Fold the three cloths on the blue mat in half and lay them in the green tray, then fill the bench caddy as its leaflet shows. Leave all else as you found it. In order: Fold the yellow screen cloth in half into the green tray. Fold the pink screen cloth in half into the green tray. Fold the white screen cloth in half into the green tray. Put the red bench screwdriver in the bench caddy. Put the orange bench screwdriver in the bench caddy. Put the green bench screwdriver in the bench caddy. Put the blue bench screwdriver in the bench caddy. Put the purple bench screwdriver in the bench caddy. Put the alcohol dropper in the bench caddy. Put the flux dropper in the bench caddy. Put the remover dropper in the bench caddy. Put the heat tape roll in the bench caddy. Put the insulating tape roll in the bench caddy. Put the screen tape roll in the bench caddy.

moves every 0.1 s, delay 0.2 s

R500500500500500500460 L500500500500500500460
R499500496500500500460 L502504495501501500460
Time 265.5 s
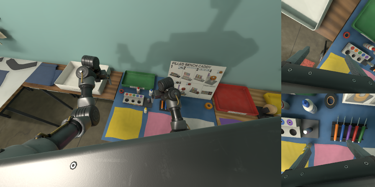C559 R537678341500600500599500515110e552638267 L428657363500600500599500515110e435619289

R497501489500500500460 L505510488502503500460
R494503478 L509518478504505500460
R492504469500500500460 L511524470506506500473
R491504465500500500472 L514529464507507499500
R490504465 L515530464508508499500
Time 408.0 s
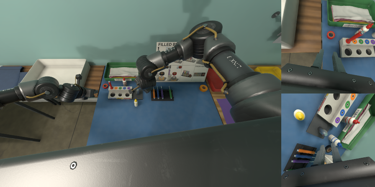C559 R503646353489587549425461553020e558555342 L421649344512582556598499479028e358570277

R522511499507487487500
R522510499508487487500
R522510499508487487500
R522510499507487487500
R522510499507488487500
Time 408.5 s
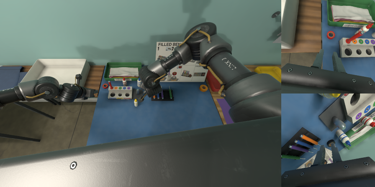C559 R513651352496582558409473532020e556557342 L420649344512582556598499479028e358570277

R522511499508488487500
R520514499508487487500
R516517500507488488500
R510520500505491491500e491518494
R505520500504494494500
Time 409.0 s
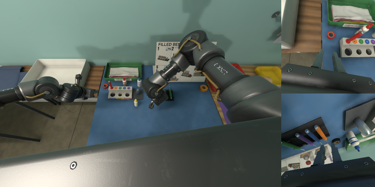C559 R524657352499574568401492507020e553563340 L421649344512582556598499479028e358570277

R502513500502497497500
hold
hold
hold
R500505500
R500510501
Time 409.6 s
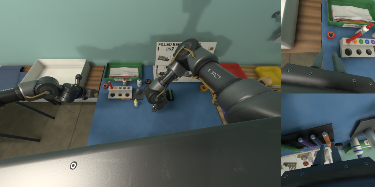C559 R526664352500571571400500499020e551570339 L421649344512582556598499479028e358570277

R500512500
R500511500e506509498
R500509500e510509499
R500507500e511508499
Re506504500
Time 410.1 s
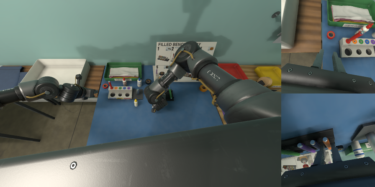C559 R526668352500571571400500499020e552573338 L421649344512582556598499479028e358570277

hold
hold
R500500500
hold
hold
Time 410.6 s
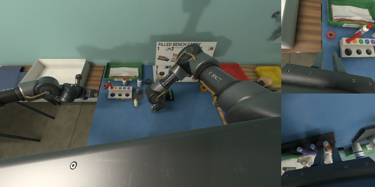C559 R526670352500571571400500499020e555575338 L421649344512582556598499479028e358570277

R501500500499500500480
hold
hold
hold
hold
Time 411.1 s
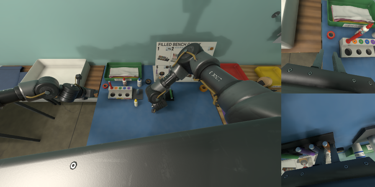C559 R526670352500571570400500499013e555574338 L421649344512582556598499479028e358570277

hold
hold
R500490500
R499479500
R496472500499503502500e496485504
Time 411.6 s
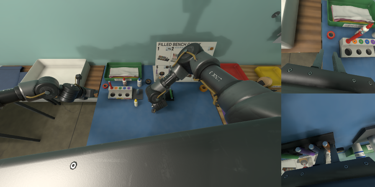C559 R526670352500571570400500500013e555574338 L421649344512582556598499479028e358570277

R492472500497506505500e488474505
R488475500495509509500e492471505
R485480500494511511500
R484484501493513512500
R484485501493513513500
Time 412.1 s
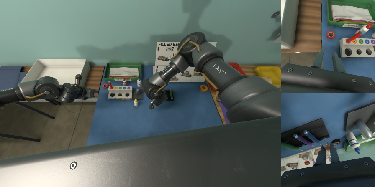C559 R522657352499575567401491509013e553564340 L421649345512582556598499479028e358570277

R484484501493513513500
R484484500493512513500
R483484500492512513500
R483484500492512513500
R483484501493513513500
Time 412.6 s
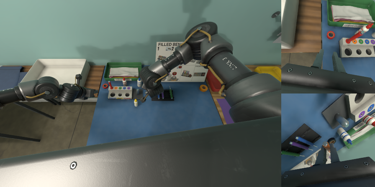C559 R514649353496582557410472533013e557557342 L421649345512582556598499479028e358570277

R483485501493513513500
R483484501493513513500
R483484500493512512500
R483486501493512512500
R482488501493512513500
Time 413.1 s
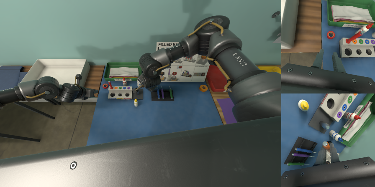C559 R504640353488588547430459559013e562551342 L421649344512582556598499479028e358570277

R481491502493513513500
R480494502493513513500e503501500
R480497502493512513500e505505500
R479497502493512513500e506514499
R480498502493512513500e505516498
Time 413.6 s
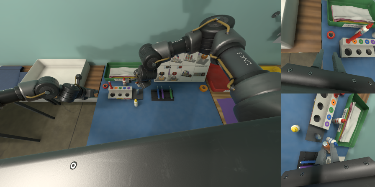C559 R495636354479589540453455576013e564551342 L420649344512582556598499479028e358570277

R480498503493513513500
R480497503493513513500
R479497502493513513500
R479497502493512513500
R480497502493512513500
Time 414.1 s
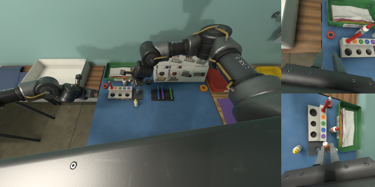C559 R483634355466587534485459590013e566558342 L421649344512582556598499479028e358570277

R480497503493513513500
R480497503493513513500
R479497503493512513500
R479496503493512513500
R480496503493513513500
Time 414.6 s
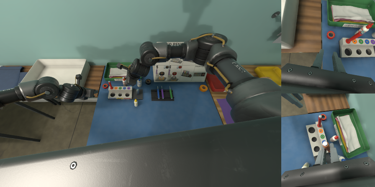C559 R473633356454583532513471595013e566565341 L421649344512582556598499479028e358570277

R480497503493513513500
R478499504493512513500
R477503504493512512500e492518495
R473510504494512512500e488520494
R472518503495510511500
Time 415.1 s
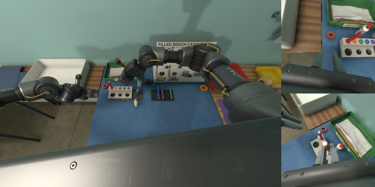C559 R463632358444576533537487592013e565572339 L420649344512582556598499479028e358570277

R478522502496507507500
R486519501498504504500
R494512500
hold
R500500500500500501500
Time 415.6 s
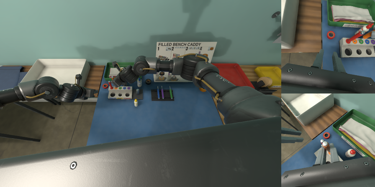C559 R452641359439571535550499587013e558582335 L421649344512582556598499479028e358570277

hold
hold
R499501499
R499502499
R499503499
R500503500
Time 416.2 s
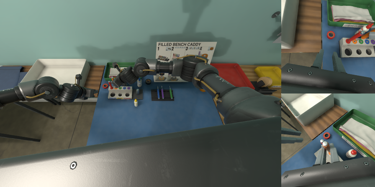C559 R452641359439571536550500587013e558584335 L421649344512582556598499479028e358570277

R500504500
R500504500
R500505500
R500504500
R500503500
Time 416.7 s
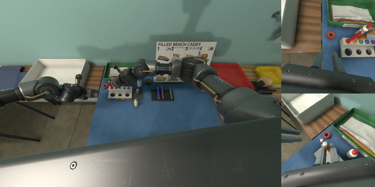C559 R452643359439571536550500587013e558585334 L421649344512582556598499479028e358570277

hold
hold
hold
R500505500
R500509500
R500513499
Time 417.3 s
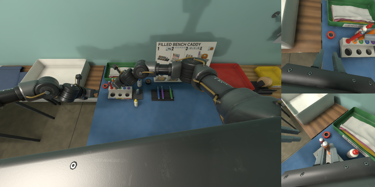C559 R452645359439571536550500587013e558586334 L421649344512582556598499479028e358570277

R501512500
R501511500
R500508500
R500506500
R500503500
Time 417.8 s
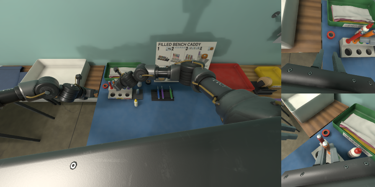C559 R452650359439571536550500587013e558589332 L421649344512582556598499479028e358570277

hold
hold
R500500500500500500510
R500500500500500500507
hold
hold
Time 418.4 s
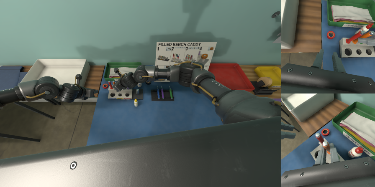C559 R452652359439571536550500587013e557590332 L421649344512582556598499479028e358570277

hold
hold
hold
hold
R502498498e501496502
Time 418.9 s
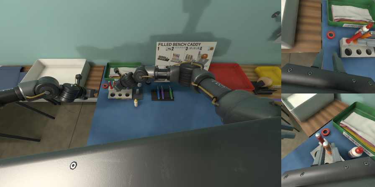C559 R452652359439571536550500587020e557590332 L421649344512582556598499479028e358570277

R504495497
R507491496
R510489495
R512487494500500499500
R515488493501498498500
R519489494503495495500
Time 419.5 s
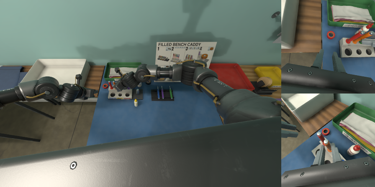C559 R454649358439571536550500587020e560588333 L421649344512582556598499479028e358570277

R524492495505492492500
R526495496506489489500
R527498497506488488500e510479508
R526499498506488488500e509478508
R527499498507488488500
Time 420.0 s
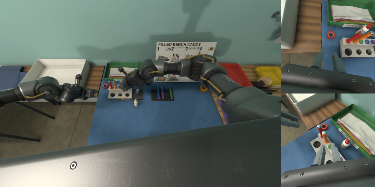C559 R465644355443575534540489591020e568582335 L421649345512582556598499479028e358570277

R527499498507488487500
R527498498507488487500
R526498499506488488500
R526499498506488488500
R526499498507488487500
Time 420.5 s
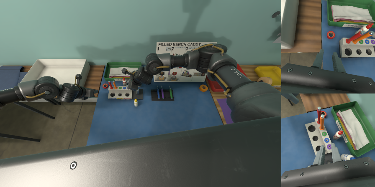C559 R478643354453582533516471594020e573572339 L421649344512582556598499479028e358570277

R527498499507488487500
R526498499507488488500e506482503
R527498499507488488500
R527498498507488487500
R527498499506488487500
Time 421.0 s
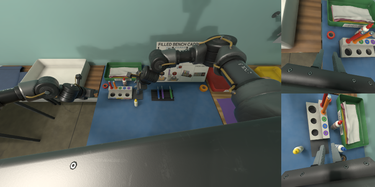C559 R493642353465587535485458590020e577563340 L421649345512582556598499479028e358570277

R527498499506488487500
R527498499507488488500
R527498499507488488500
R527499499507488488500
R527503499507488487500
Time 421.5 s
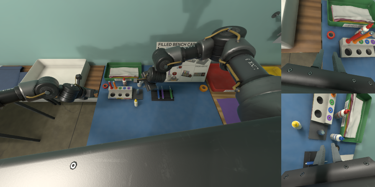C559 R506642353475589538460455580020e579558341 L421649344512582556598499479028e358570277

R528506499507488487500e504495500
R528508500507488488500e505497498
R529509499507488488500
R528510499506488488500
R529510499506488487500
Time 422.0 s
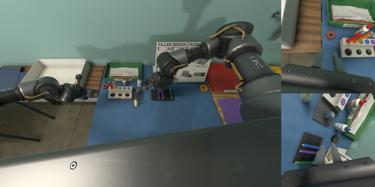C559 R520643353485588545435457562020e583555340 L421649344512582556598499479028e358570277

R528510499507488487500
R528510499507488488500
R528510499507488488500
R528510499507488488500
R528510499507488488500
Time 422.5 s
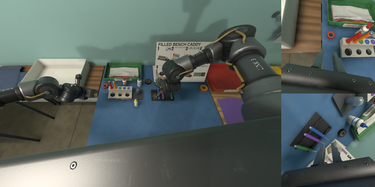C559 R534648352494584554415467541020e588558339 L421649344512582556598499479028e358570277

R528510499507489488500
R528510499507488488500
R526510499507488488500
R523512500507489489500
R517515498505490491500
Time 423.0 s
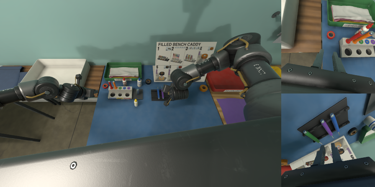C559 R548653352498578563403483519020e597563335 L421649344512582556598499479028e358570277

R513515500504492492500e498488504
R507515501504493494500e502502498
R502515501503495496500e512516491
R503509501502498498500e512515491
R500502501
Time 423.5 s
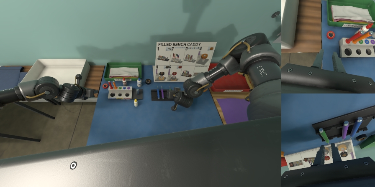C559 R557662352500571570400499501020e606565331 L421649344513582556598499479028e358570277

hold
hold
hold
hold
R502504500500499500500e506507495
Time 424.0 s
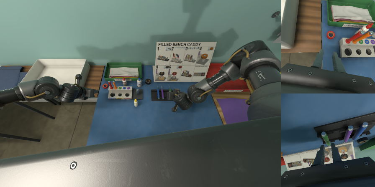C559 R557663352500571571400500500020e606566330 L421649344512582556598499479028e358570277

R503507500e512513490
R503509500e509514491
R501509501e502510496
R499510501e498509498
R499509500e500509497
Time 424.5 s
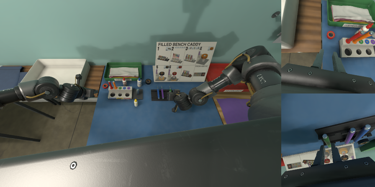C559 R558666352500571571400500499020e609570327 L420649344512582556598499479028e358570277

R500506500e501507497
R501505500e502506497
hold
hold
hold
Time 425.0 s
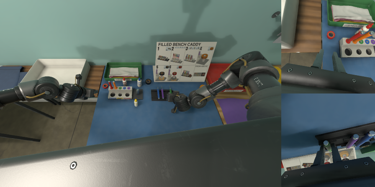C559 R558669353499571571400500499020e609575326 L421649344512582556598499479028e358570277

R499500499500500500480
R500500499
hold
hold
hold
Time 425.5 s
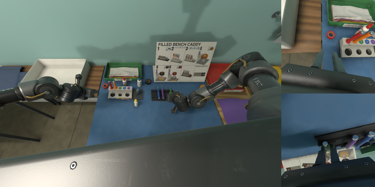C559 R558670352499571571400500499013e609575326 L421649344512582556598499479028e358570277

hold
R500497500
R500493500e508499495
R500488501
R501485500
R499480500
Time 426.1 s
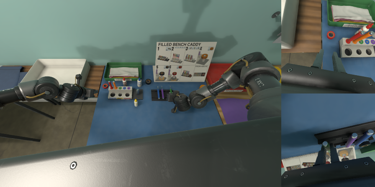C559 R558668352500571571400500499013e611575325 L421649344512582556598499479028e358570277

R497479500499501501500
R492483499498502503500
R494487499498503504500
R491489499497503504500
R492488501497504504500
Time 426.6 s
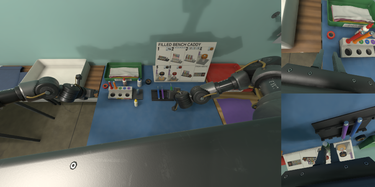C559 R556659352499572570400498501013e619574320 L421649345512582556598499479028e358570277

R493489501497505504500
R492490502497506505500e481532498
R490492501496506506500e473521509
R490493502495507506500e470500524
R486491502494508507500e466475537
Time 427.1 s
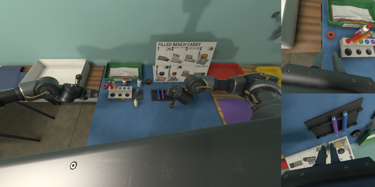C559 R551653352497576565401488510013e617589314 L420649344512582556598499479028e358570277

R482488503493511509500e464462542
R479486502492512510500e468463535
R478485501491513511500e475468526
R477485500491513512500e481471519
R477484501491513513500e484472514
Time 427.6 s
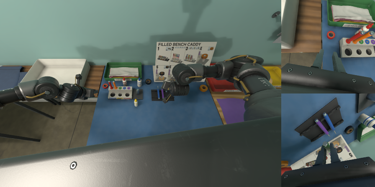C559 R544648353496582557407476528013e605578327 L421649344512582556598499479028e358570277

R476484501491512513500e487473511
R476484500491512513500e489474509
R475485500492512512500e490475510
R476485500492512512500e490477507
R474487501492512513500e492482505
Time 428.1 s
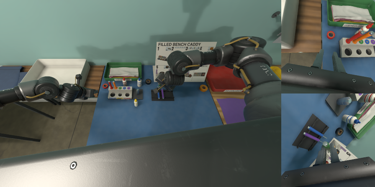C559 R532640353489588546423463552013e597564335 L421649344512582556598499479028e358570277

R473490502491512513500
R472494502491512513500
R471495503492513513500
R470497503492513512500
R469497503492512512500
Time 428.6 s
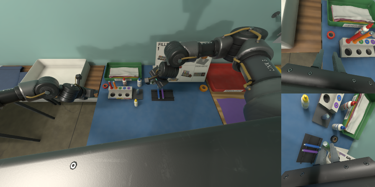C559 R518635354478591536446458573013e592557338 L421649344512582556598499479028e358570277

R469498502492512513500
R469497502492513513500e492515500
R470497503492513513500
R469497503492512513500
R469497503492512513500
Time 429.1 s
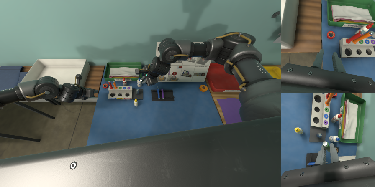C559 R502634355465589529473461588013e587562338 L421649344512582556598499479028e358570277

R469496503492512513500
R469496503492512513500
R469496503492513513500
R470497504491513512500
R469496504492512512500
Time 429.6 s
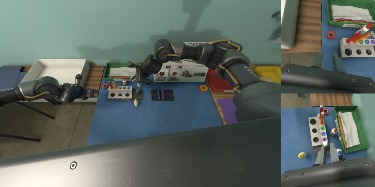C559 R486632357452584525501472596013e582569338 L421649344512582556598499479028e358570277

R469498504492512513500
R469500503492512513500e487517496
R469507504492512512500e486520495
R468516504493511511500e483525492
R474523503495509508500e485528490
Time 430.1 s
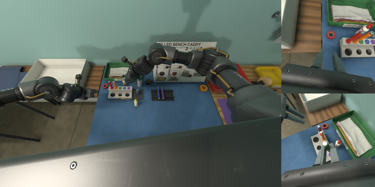C559 R468632359439575525529492595013e573579336 L420649345512582556598499479028e358570277

R483523502497505506500e490522491
R492516500499502503500
R498508500500501501500
hold
hold
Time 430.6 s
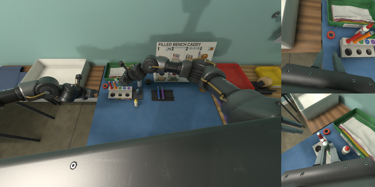C559 R460641360434571526537500593013e569587333 L421649344512582556598499479028e358570277

hold
R499500500
R499502499
R499503499
R500504499
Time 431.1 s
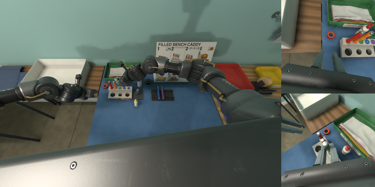C559 R460641360435571526538500593013e568588333 L421649344512582556598499479028e358570277

R500503500
R500504500
R500504500
R500505500
hold
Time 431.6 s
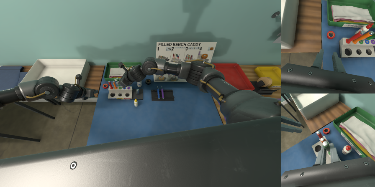C559 R460643359435571526538500593013e568589332 L421649344512582556598499479028e358570277

hold
R500500499
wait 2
R500504500
R500509500
R500513500
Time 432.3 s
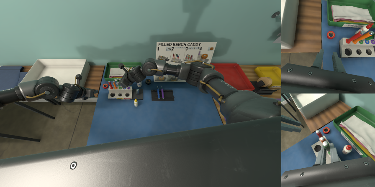C559 R460645359435571526538500593013e568590332 L421649344512582556598499479028e358570277

R501513500
R500511500
R500508500
R500506499
hold
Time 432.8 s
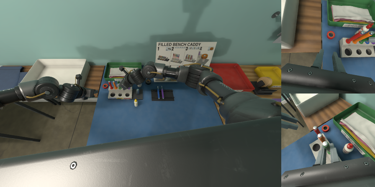C559 R460650359435571526537500593013e567593330 L421649344512582556598499479028e358570277

R500501500
hold
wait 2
R500500500500500500510
R500500500500500500507
hold
